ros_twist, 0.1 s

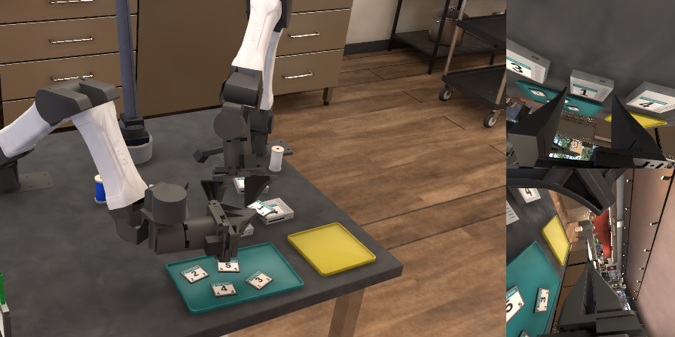R 460 85 119, 11 99 1, 0 -1 100, 2. L 332 110 38, 51 -7 -86, -5 99 -11, 75. Camera 1405 -461 857, -75 43 -51, 44 89 11

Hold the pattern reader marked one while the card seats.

right_twist: {linear: {x: 0.000, y: 0.000, z: 0.000}, angular: {x: 0.00, y: 0.00, z: 0.00}}
right_gripper: {position: 0.000}
left_twist: {linear: {x: 0.002, y: -0.019, z: -0.036}, angular: {x: 0.03, y: -0.02, z: -0.03}}
left_gripper: {position: 0.075}
